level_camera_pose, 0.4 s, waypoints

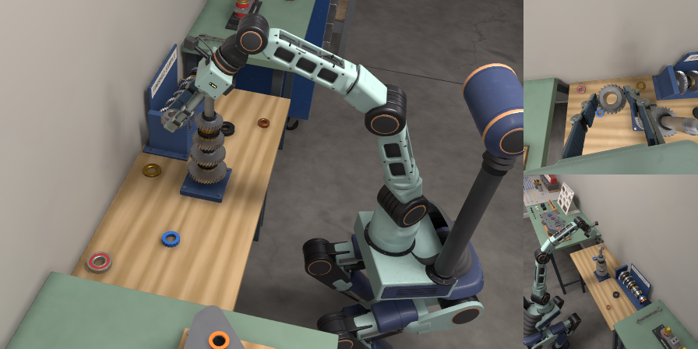R -128 811 1059, -58 81 1, 2 0 100, 59. Base. Camera 1136, 6 68 73, 100 -9 0
R468703515442581501502500600059 B500500500

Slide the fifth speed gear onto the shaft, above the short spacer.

R481685533442581509514499599051
